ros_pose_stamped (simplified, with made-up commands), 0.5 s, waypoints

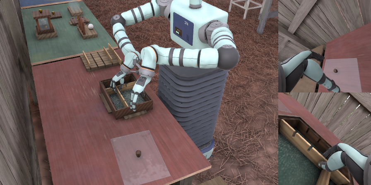R 489 -20 41, 9 12 -99, 100 -4 9, 4, tips 13 32 104, 17 50 105, 0 49 105. L 536 326 232, 0 0 -100, -81 -58 0, 81, tips 13 10 103, 18 -89 104, 3 -90 105. Base. Camera 912 1065 922, -36 -70 -61, -89 46 0
right_pose: {position: {x: 0.4888, y: -0.0198, z: 0.0413}, orientation: {x: -0.718, y: -0.692, z: -0.074, w: 0.010}}
right_gripper: {position: 0.0042}
right_thumb: {thumb_x: 0.0130, thumb_y: 0.0323, thumb_z: 0.1038}
right_index: {index_x: 0.0174, index_y: 0.0496, index_z: 0.1055}
right_middle: {middle_x: 0.0001, middle_y: 0.0488, middle_z: 0.1048}
left_pose: {position: {x: 0.5356, y: 0.3260, z: 0.2320}, orientation: {x: -0.889, y: 0.458, z: 0.001, w: 0.000}}
left_gripper: {position: 0.0806}
left_thumb: {thumb_x: 0.0127, thumb_y: 0.0103, thumb_z: 0.1033}
left_index: {index_x: 0.0178, index_y: -0.0890, index_z: 0.1043}
left_middle: {middle_x: 0.0034, middle_y: -0.0895, middle_z: 0.1052}
base: {forward: 0.0000, left: 0.0000, turn_left: 0.000}

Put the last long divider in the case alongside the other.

right_pose: {position: {x: 0.4766, y: -0.0485, z: 0.0982}, orientation: {x: -0.718, y: -0.692, z: -0.070, w: 0.008}}
right_gripper: {position: 0.0223}
right_thumb: {thumb_x: 0.0129, thumb_y: 0.0218, thumb_z: 0.1038}
right_index: {index_x: 0.0175, index_y: 0.0571, index_z: 0.1055}
right_middle: {middle_x: 0.0023, middle_y: 0.0565, middle_z: 0.1057}
left_pose: {position: {x: 0.5350, y: 0.3260, z: 0.2324}, orientation: {x: -0.889, y: 0.458, z: 0.001, w: 0.001}}
